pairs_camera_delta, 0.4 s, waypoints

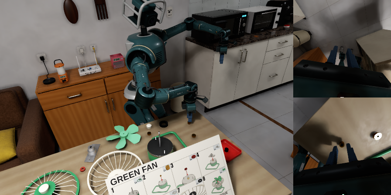R 256 123 1136, 9 85 51, 0 52 -86, 28. L 568 -277 1445, 8 85 52, -22 53 -82, 29. Base. Camera 759, -9 -85 -52

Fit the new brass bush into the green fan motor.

R: position x=+1 y=+18 z=+11 rotation rx=+0.1 ry=+0.0 rz=+0.0 | L: position x=+0 y=+0 z=+0 | base forward=+0 left=+0 turn_left=+0.0
